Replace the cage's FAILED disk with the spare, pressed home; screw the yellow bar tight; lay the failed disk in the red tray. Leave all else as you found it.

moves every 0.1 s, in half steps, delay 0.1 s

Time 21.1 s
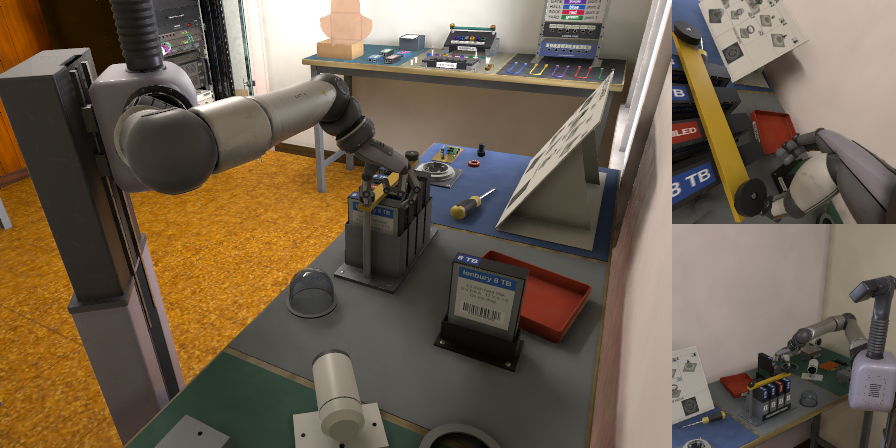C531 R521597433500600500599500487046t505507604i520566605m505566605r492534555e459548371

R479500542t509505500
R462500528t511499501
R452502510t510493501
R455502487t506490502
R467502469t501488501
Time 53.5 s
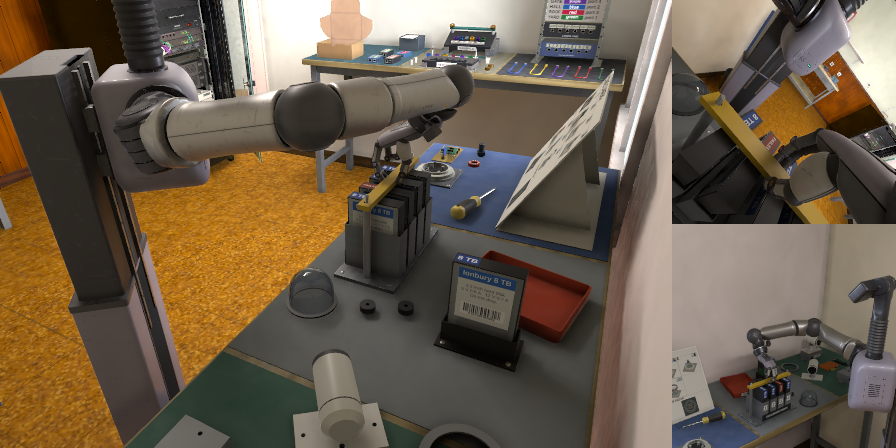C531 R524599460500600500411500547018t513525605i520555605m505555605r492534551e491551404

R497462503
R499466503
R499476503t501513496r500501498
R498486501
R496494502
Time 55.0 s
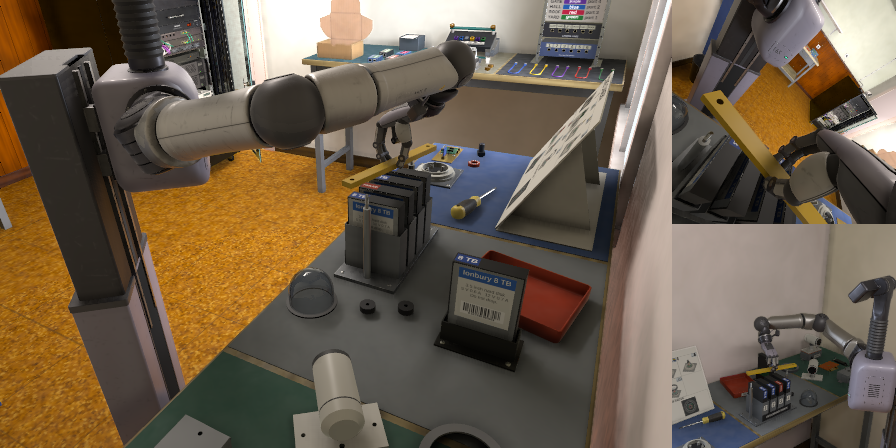C531 R524588452500600499432501573017t513525605i520555605m505555605r491536546e484547393

R471500358500578500500
R465508358500572500500
R461516360500568500500
R458526363500564500500
R457538366500564500500
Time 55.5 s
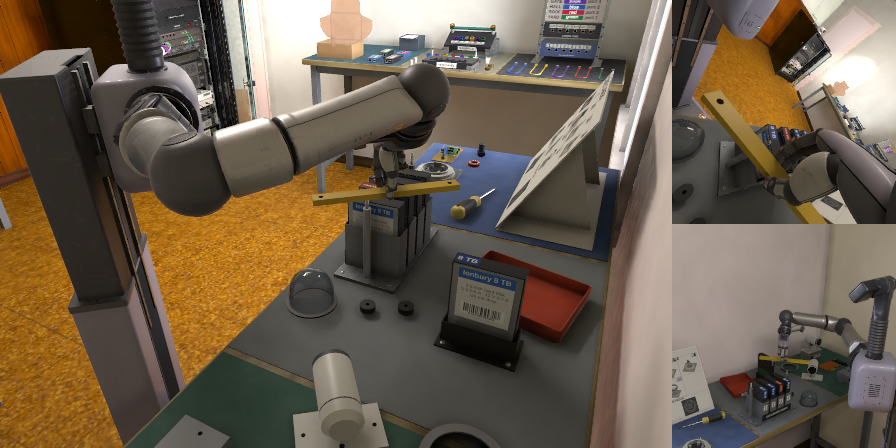C531 R519589422501600500483500599017t513525605i520555605m505555605r491536546e459558369

R460554373501562502500
R466574382501562502500e394572483
R474596400498548501500
R485616421498530501500
R495628448
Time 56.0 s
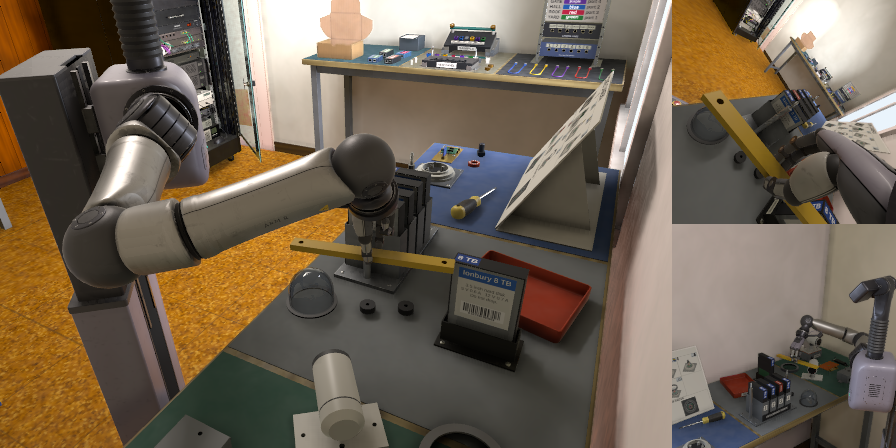C531 R511602395501600501528499596017t513525605i520555605m505555605r491536546e436574363

R502636469
R504628485
R505606496
R503578501
R502554504
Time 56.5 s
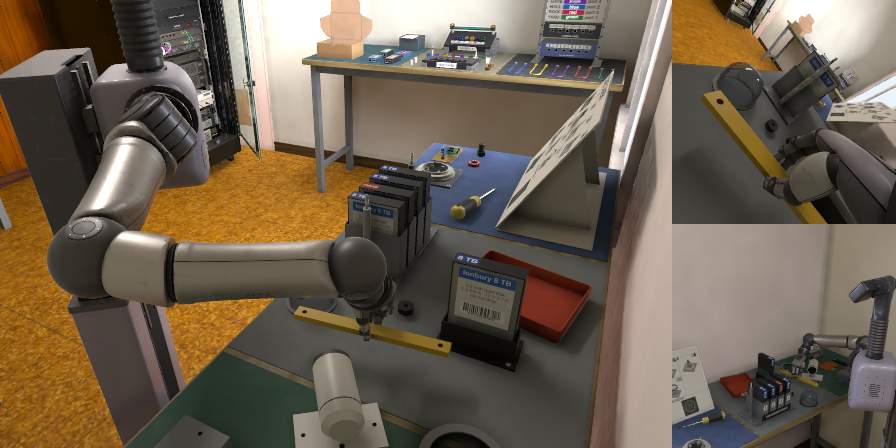C531 R511629387500600501533499594017t513525605i520555605m505555605r491536546e432577363

R501536502
R501528502
R501520502t500506498i499497499m500497498
Rt499500500i500499500m500499500
Rt500499500i500502500m500502500
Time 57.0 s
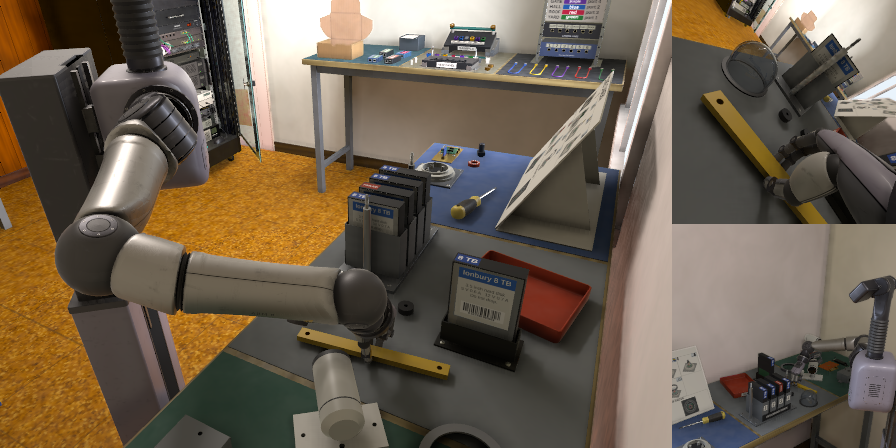C531 R511638387500600500533500594018t513524605i520555605m505555605r491536546e435576363

Rt500498500i500503500m500503500
Rt500496500i500504500m500504500
Rt500491500i500508500m500507500r500499502
Rt500488500m500508500r501498505
Rt500488500r501498507
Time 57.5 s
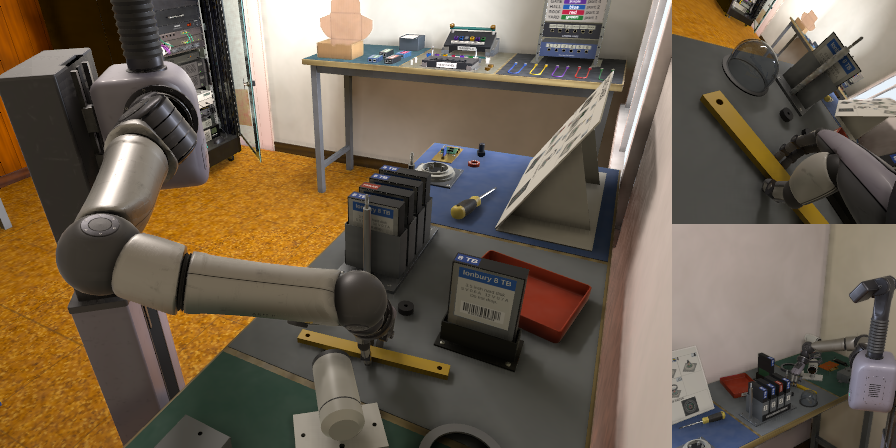C531 R511639387501600500533500594027t513521605i520560605m505560606r491536547e435576363

Rt500491499i500502500
Rt500497500i500501500r500500504
Rt500502500
Rr500500502
Rt500503500
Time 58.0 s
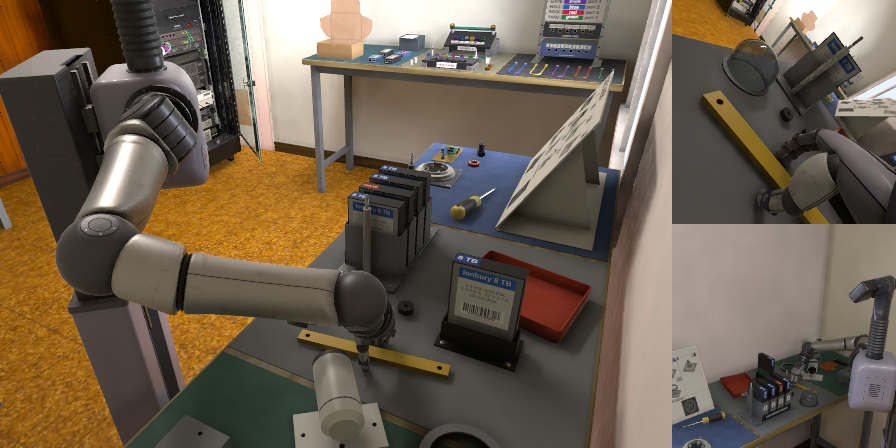C531 R511639387501600500533500594042t513510604i520565605m505565605r492534555e435576363

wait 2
R499482503
R500464504
R502436514500502500500
R506416530502504499500
R513402555504506498500
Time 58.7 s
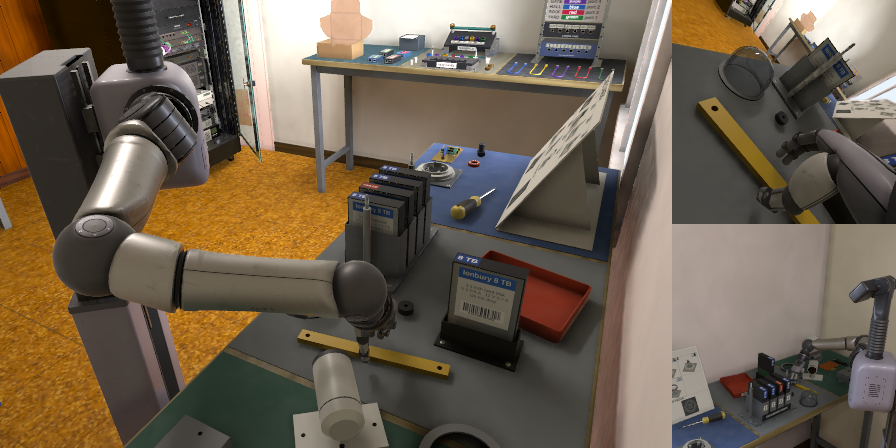C531 R511634388501600500534499594040t513512604i520565605m505565605r492534555e434576363

R519396579506506498500t500504500i500496500m501496500
R522398597506506498500t500505500i500495500m501495500
R526402606506506498500m500495500
R529408612506506499500t500504500i500497500m500497500
R529414616506506499500t500502500i500499500
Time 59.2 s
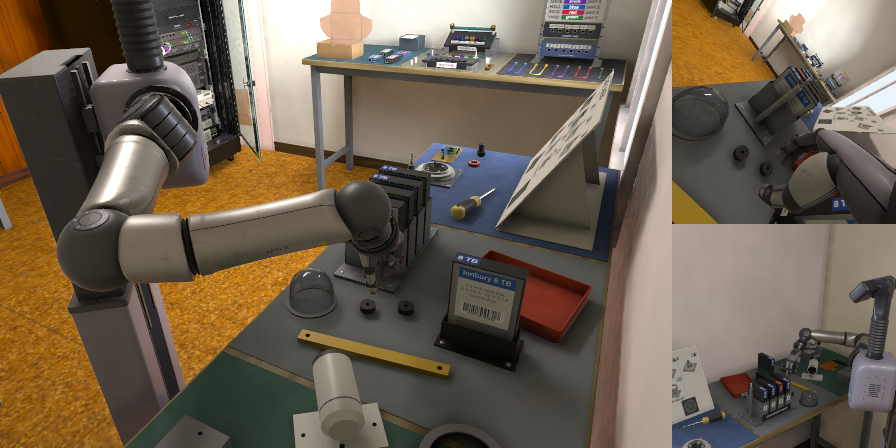C531 R515613404502600503538496593032t513516604i520561605m506561605r492534555e436574363

R527420621506506499500t500507499i500497500m500497499r500500498
R524428627507506497500t500501500i500499500m500499500r499500500
R520438631507506497500t500505499i500497499m500497499r500500499
R515448635507506497500t499498500i500501500m500501500r500500501
R507466632507506497500
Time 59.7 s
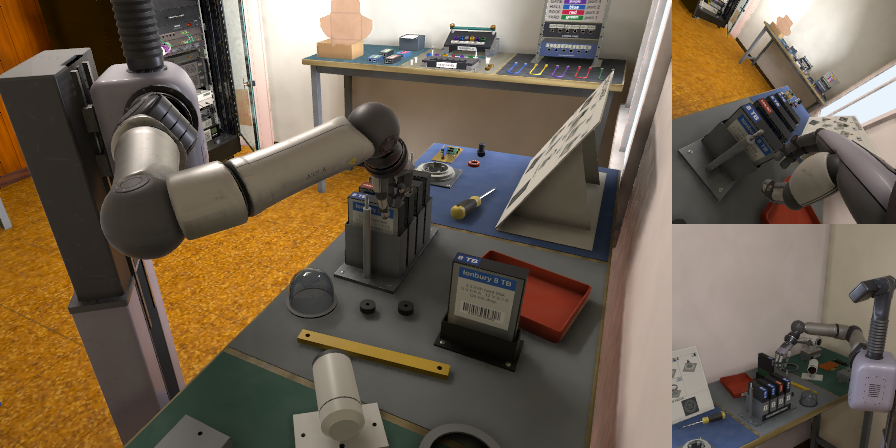C531 R521596430504600508542492591025t513521604i520558605m505558605r491534555e450564365

R499484623507506497500
R491500595506506498500
R489510566506506498500
R494512535
R496508515
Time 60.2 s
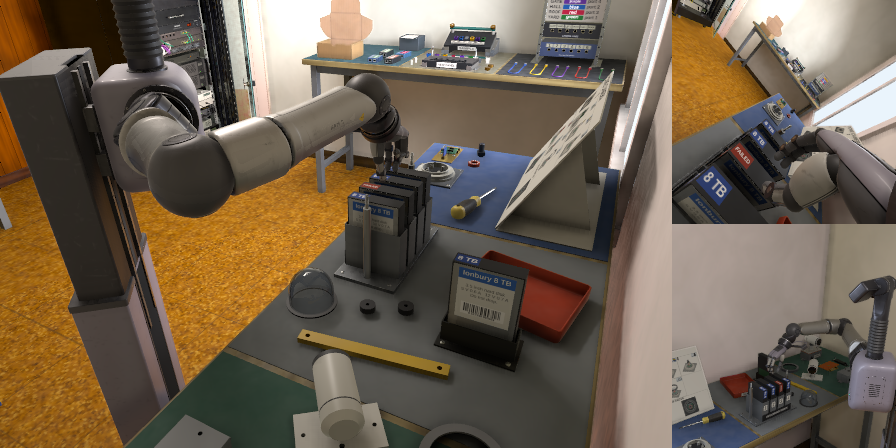C531 R521593453506599511546487588027t512519604i520559605m505559605r492534555e462556371

hold
hold
hold
R501512502
R501526502
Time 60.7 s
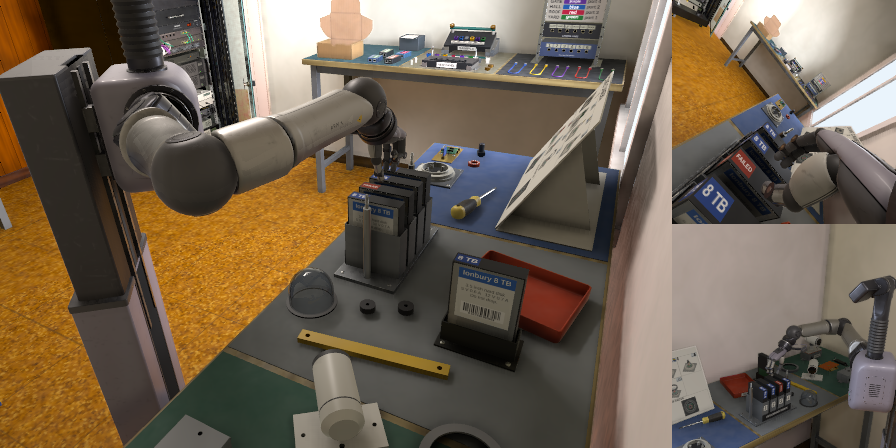C531 R521594455506599512546486588027t512519604i520559605m505559605r492534555e462556371

R503540501
R503542501
R501540502
R499534503t500503500i500496500m500497500
R499528503t500504500m500496500
